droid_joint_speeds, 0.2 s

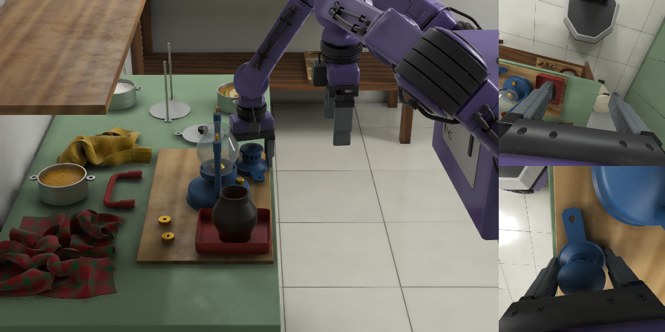R joints 131 30 -10 96 -12 -35 77, 466 -441 25, 0 0 -100, 98 20 0, 73. L joints 135 18 78 108 102 99 -128, 343 -18 332, 0 0 -100, 0 100 0, 94. Torso joints 732. Base. Camera 569 1257 972, -5 -87 -49, -100 6 0

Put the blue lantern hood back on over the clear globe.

[0.01, 0.00, 0.00, 0.00, 0.00, -0.01, 0.00, 0.33, 0.00, 0.00, 0.00, 0.00, 0.00, 0.00, 0.00, 0.00, 0.000, 0.000, 0.000, 0.00]
